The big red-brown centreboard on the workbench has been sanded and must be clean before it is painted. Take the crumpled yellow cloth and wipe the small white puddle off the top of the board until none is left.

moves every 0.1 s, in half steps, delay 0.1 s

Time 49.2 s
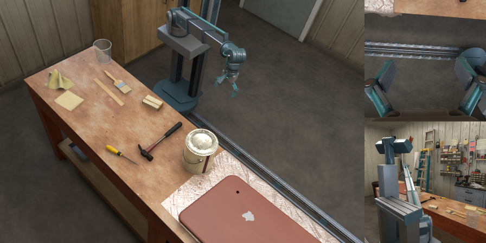C551 R582797538494600494422499563096e580749563

hold
R486500504498500501500
R464502511494498501500
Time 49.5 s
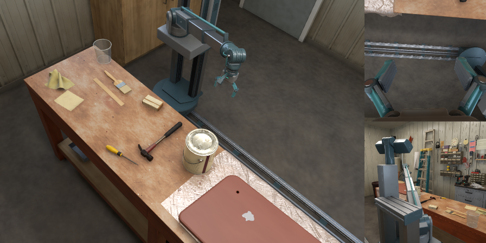C551 R582797538494600494422499563096e580749563

R433504522490494502500
R405506532486492502500
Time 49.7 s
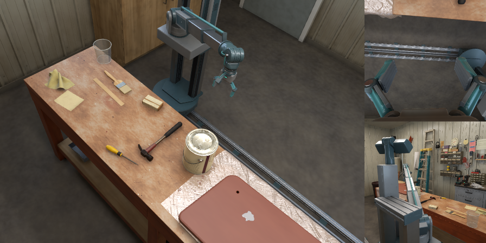C551 R578797539494600492422500562096e578750565

R388508538482490503500
R376510541480490504500
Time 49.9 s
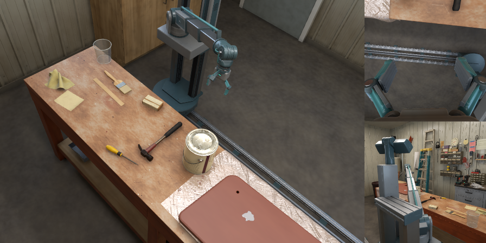C551 R573797541493599489420501560096e571750569

R374512541480490504500
R374512541480492504500
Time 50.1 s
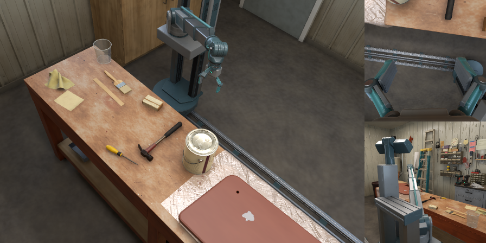C551 R559798545493598482418505557096e562752576

R372514542481492506500
R372516542481492511500
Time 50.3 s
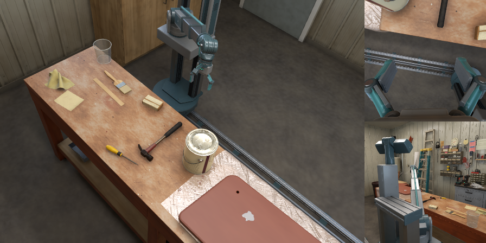C551 R548799549492597476417507555096e552754584

R372518542481492512500
R374520541482492514500
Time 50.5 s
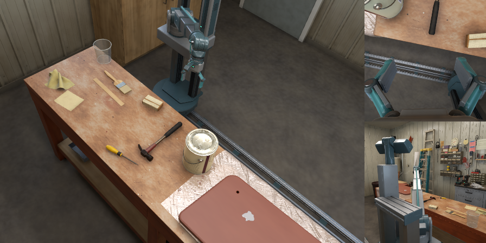C551 R537801552490595470415508552096e543756591

R374522541484492513500
R375522543485492515500
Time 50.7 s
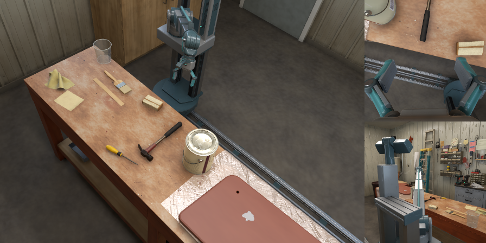C551 R526803556487593465413507550096e535759597

R373522544487496514500
R373522544489500514500
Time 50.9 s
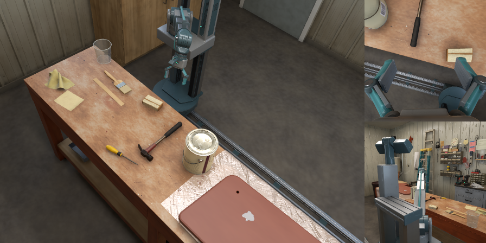C551 R515805560484590460412505547096e527763604

R373524544491504510500
R374524541493508509500
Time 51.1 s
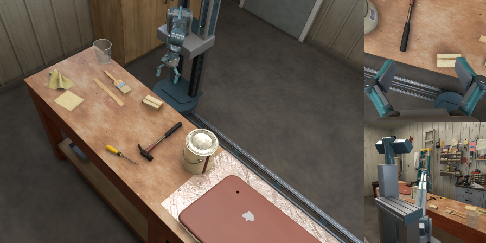C551 R504806564481588457412504547096e519766610

R375524543494512507500
R375524543496512506500
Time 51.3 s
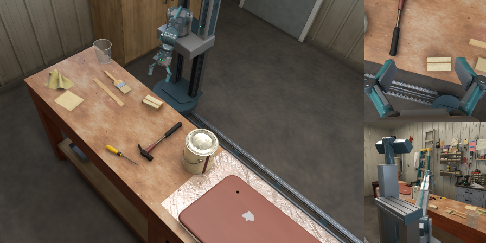C551 R493808567478587456413503549096e511768614

R375524543498514505500
R375526543499514507500
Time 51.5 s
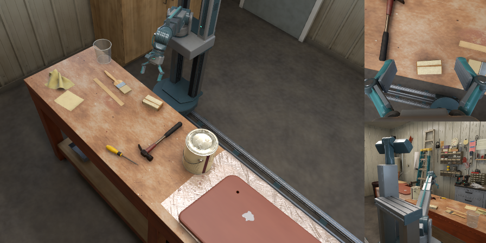C551 R482811571475586456415502552096e503771618

R375526543498516505500
R373526544498516505500
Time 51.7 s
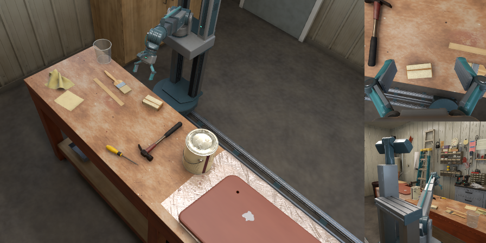C551 R471813575471585456417501556096e495773621

R373528544499518503500
R375530543501520502500
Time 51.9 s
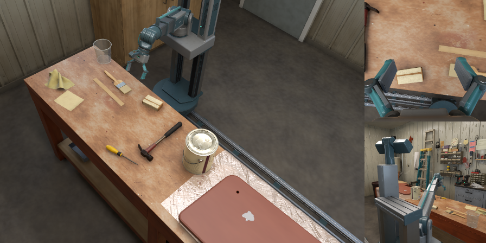C551 R462815578469585457419501559096e487776624

R375530543500522500500
R375528543500522500500
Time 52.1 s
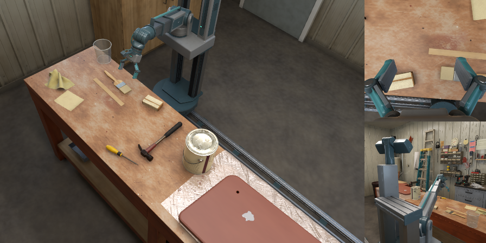C551 R449818582466585459424500565096e479778627

R375528543499520503500
R376530545499520503500
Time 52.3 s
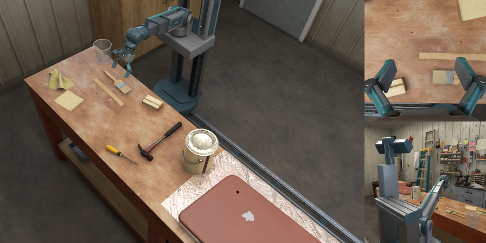C551 R438820586463585461428501569096e471780629

R376530545501520502500
R376530545501520502500
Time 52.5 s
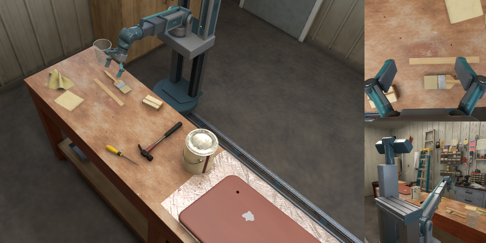C551 R429822589461584463431500572096e463782631

R375530543501520502500
R375530543499520503500
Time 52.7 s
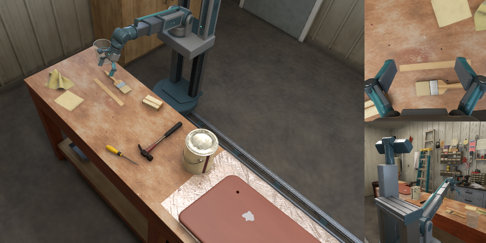C551 R416826594458584466437500577096e455785633

R375530543499520503500
R378534544499520503500
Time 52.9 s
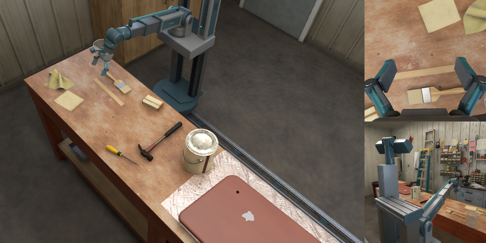C551 R405828598456584468441500581096e446787635

R378536544499520503500
R378536544499518503500
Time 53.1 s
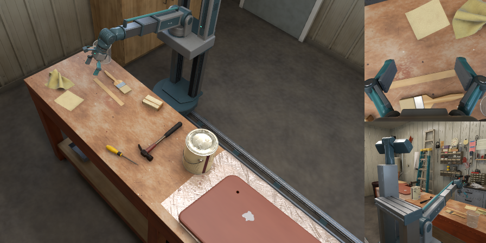C551 R394831602454584471446500584096e438789636

R377540543499518503500
R379540542499516503500
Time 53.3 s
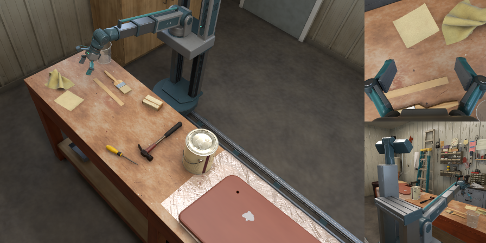C551 R383835605452583473451500587096e429792638

R380542541499516503500
R383540542499516503500
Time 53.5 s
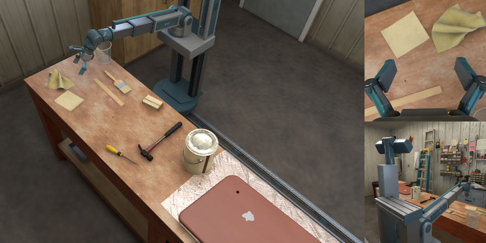C551 R373838609450583475455500589096e421795640

R396536536499516503500
R415532530499512503500
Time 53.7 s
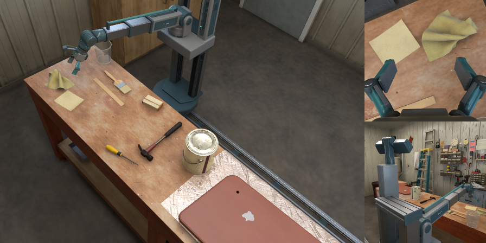C551 R362842613448582477460500592096e412799642

R443522520499508503500
R470510511
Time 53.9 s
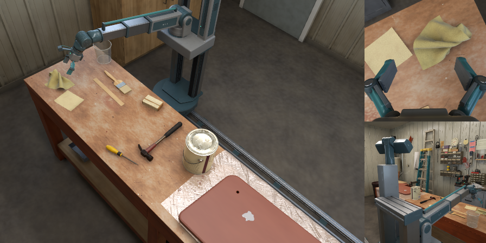C551 R357844615447582478463500593096e405801643

hold
hold
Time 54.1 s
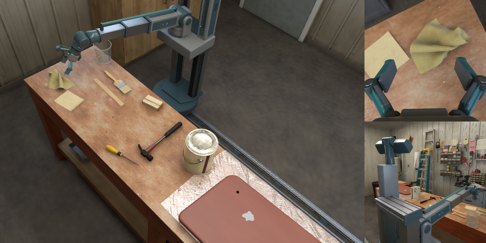C551 R353845616446582479464500593096e403803644

hold
R486514502502502499500
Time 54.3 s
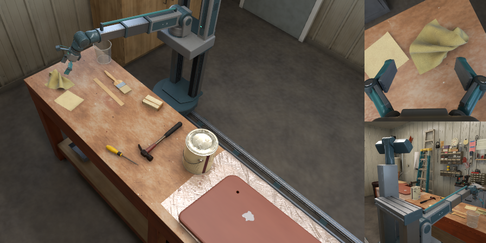C551 R353845616446582479464500593096e402803644

R468528501
R449548503
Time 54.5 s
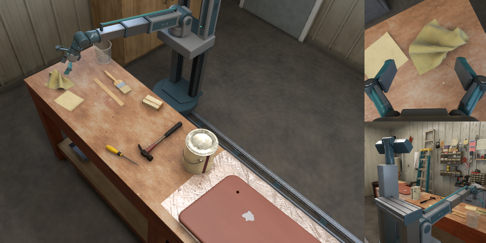C551 R352846616446582480465500594096e402803644

R438560503500502500500
R438572503
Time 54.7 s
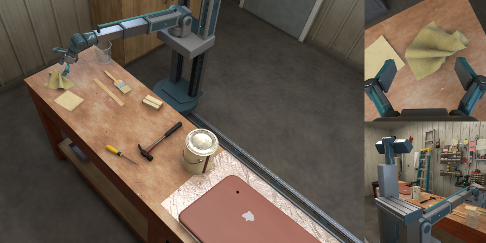C551 R348849616447582480465500594096e398806643

R444580502
R457584501501502502500
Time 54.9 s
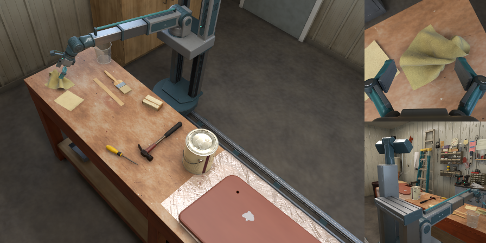C551 R341857617446582480466500594096e393811643

R470584502
R485570500
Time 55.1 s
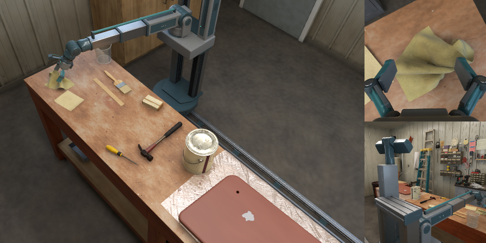C551 R338865617446582481466500594096e389818643

R494554501
R498532501
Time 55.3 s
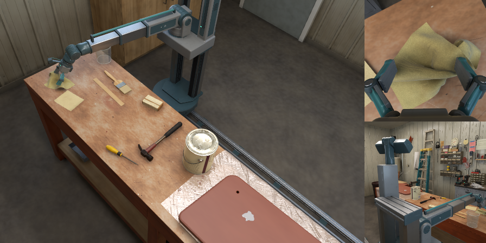C551 R336871617446582481466499594096e387824643

R500514500
hold
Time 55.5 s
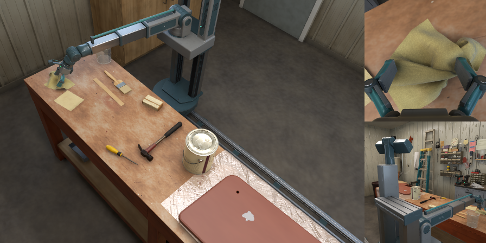C551 R336873617446582481466499594096e387827643

hold
hold
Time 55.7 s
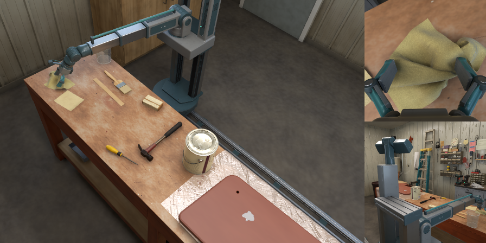C551 R336874617445582481466499594096e387827643

R500504500497500499500
R500510500497498499500
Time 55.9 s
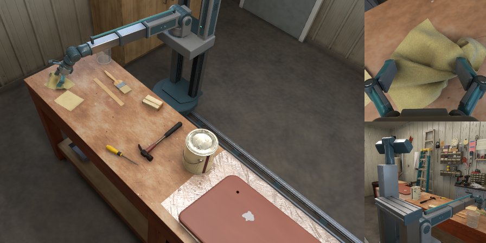C551 R336874617446582481466499594096e387827643

R500514500
R500516500
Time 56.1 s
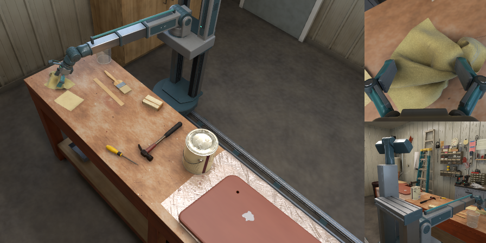C551 R336874617446582480466500594096e387828643

R500516500
R500516500
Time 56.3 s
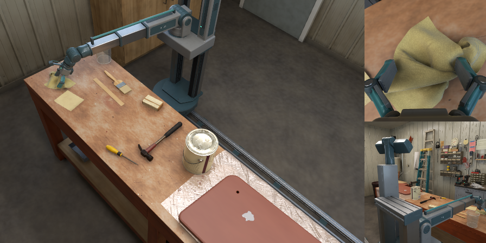C551 R336876617446582480466500594096e387829643

R500516500
R499500498
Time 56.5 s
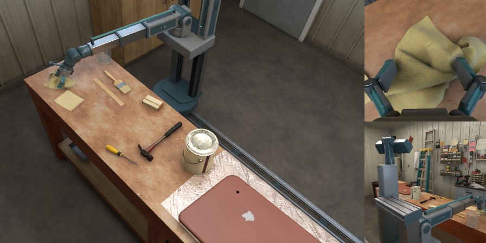C551 R336876617446582480465500594096e387830643

hold
hold
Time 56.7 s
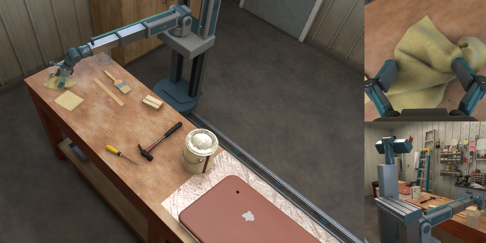C551 R336876617446582481465499594096e387830643

R500500500
hold
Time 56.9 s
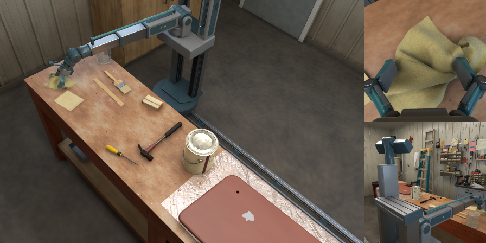C551 R336876617446582480465500594096e387829643

hold
R500498500500500500490
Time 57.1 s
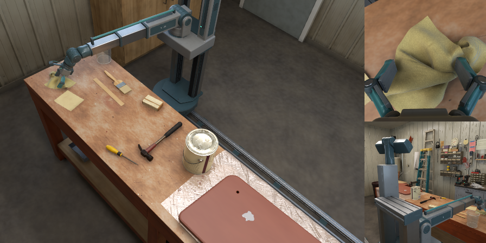C551 R336876617446582480466500594096e387829643

R503496501500500500490
R505492502500500500490
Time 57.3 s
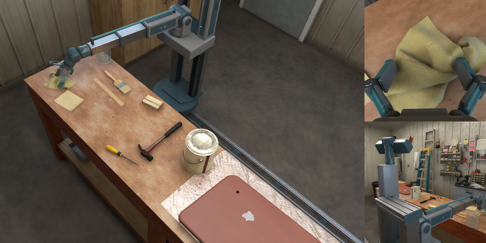C551 R336876617446582480466500594096e387829643

R507492501499500498490
R507492501497500499490
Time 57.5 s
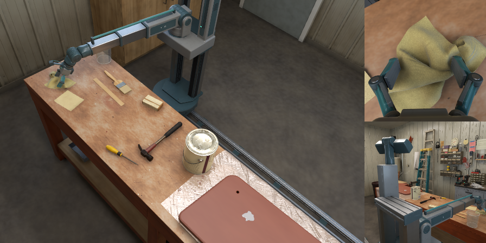C551 R337875617446582480466500594085e388829643

R507492501498500501490
R505492502500500500490
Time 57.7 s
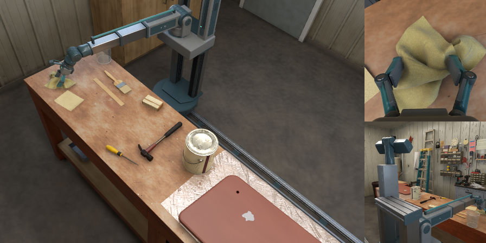C551 R337874617446582480466500594076e388828644

R504494500500500500490
R503494501500500500490
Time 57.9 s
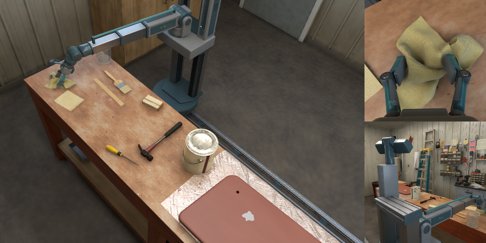C551 R338873617446582480466500594064e389827644

R503496501500500500490
R503496501500500500490
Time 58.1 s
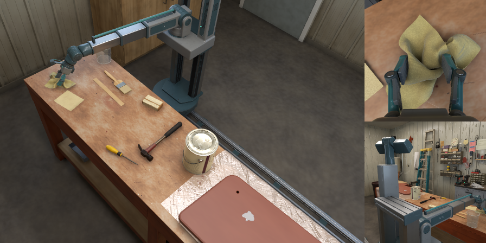C551 R338873618446582480466500594054e389827644

R502498499500500500490
R500500500500500500490
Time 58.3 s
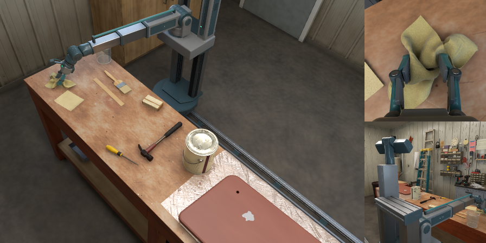C551 R338873618446582480466500594045e389827644

R500500500500500500490
R500500500500500500490
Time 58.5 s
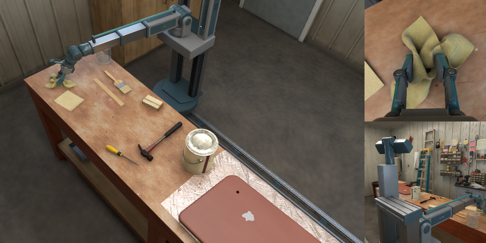C551 R339873618446582480466500594036e389827644

R500500500500500500490
R500500500500500500490
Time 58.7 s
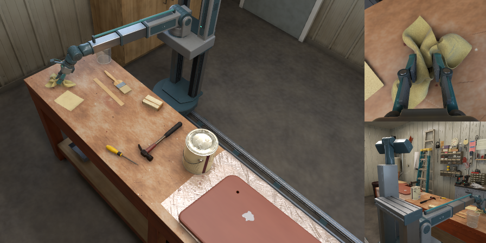C551 R339873618446582480466500594026e389826644

R500502500500500500490
R500496500500500500491
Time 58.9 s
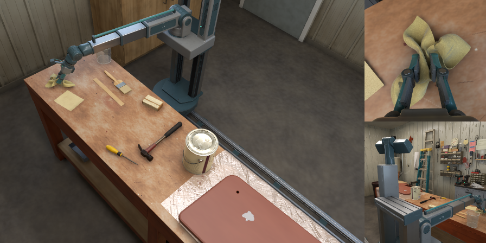C551 R339873618446582480466500594016e389826644

R500480500500500500493
R499458498500500500495
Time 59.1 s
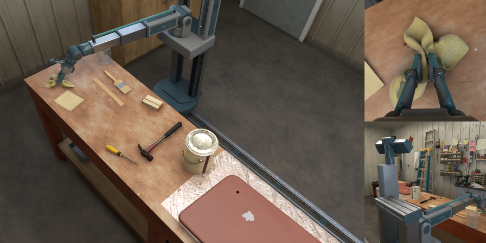C551 R339872618446582480466500594008e389826644

R503428497
R509406492
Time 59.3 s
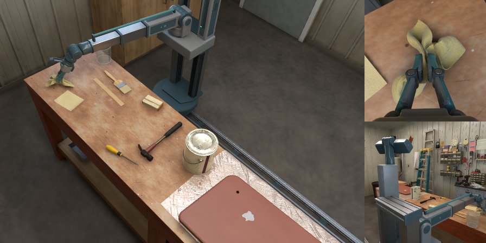C551 R339868618446582480466500594007e389824644

R520392485
R529388477500498500500
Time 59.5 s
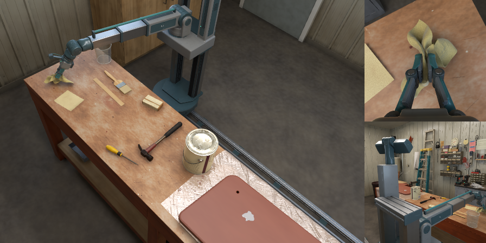C551 R339859617446582480466500594007e390817644

R538388466500494500500
R546394460499492498500
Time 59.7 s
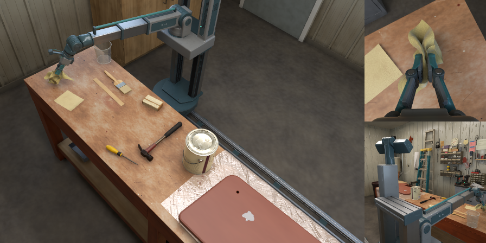C551 R342850615446582480465500594007e392809642

R554404455499490498500
R559416450500490500500
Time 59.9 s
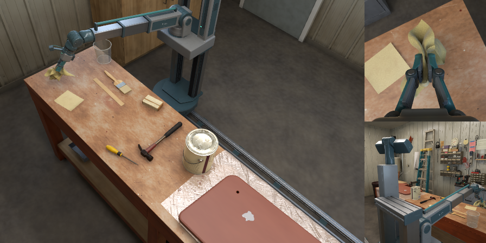C551 R346840611447582478463500593007e395800640

R554430455500490500500
R543448464500492500500
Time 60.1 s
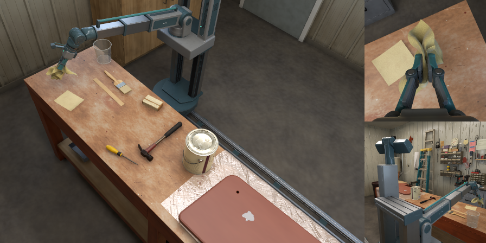C551 R350835608448582477460501592007e399793637

R525470478
hold
